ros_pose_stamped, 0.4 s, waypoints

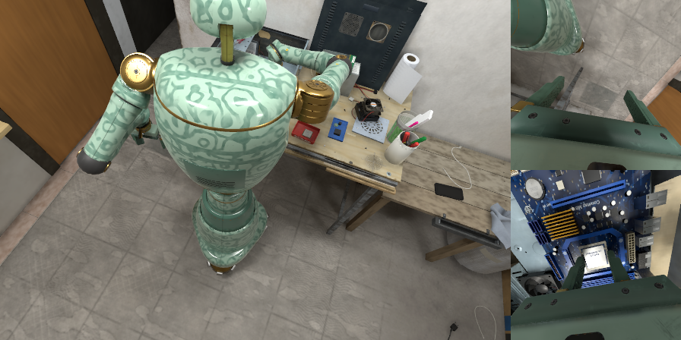R 463 -121 936, -1 0 -100, -20 -98 0, 42. L 115 370 835, -1 -1 -100, 1 100 -1, 110. Base. Camera -550 -116 1934, 49 0 -87, 14 -99 8
right_pose: {position: {x: 0.4633, y: -0.1207, z: 0.9359}, orientation: {x: 0.995, y: -0.099, z: -0.003, w: 0.001}}
right_gripper: {position: 0.0420}
left_pose: {position: {x: 0.1154, y: 0.3703, z: 0.8346}, orientation: {x: -0.004, y: -1.000, z: 0.007, w: 0.003}}
left_gripper: {position: 0.1100}
base: {forward: 0.0000, left: 0.0000, turn_left: 0.000}

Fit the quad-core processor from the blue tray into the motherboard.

right_pose: {position: {x: 0.4601, y: -0.1204, z: 0.9813}, orientation: {x: 0.996, y: -0.093, z: -0.003, w: 0.001}}
right_gripper: {position: 0.0480}
left_pose: {position: {x: 0.1157, y: 0.3704, z: 0.8345}, orientation: {x: 0.000, y: -1.000, z: 0.000, w: 0.000}}
base: {forward: 0.0001, left: 0.0000, turn_left: 0.000}
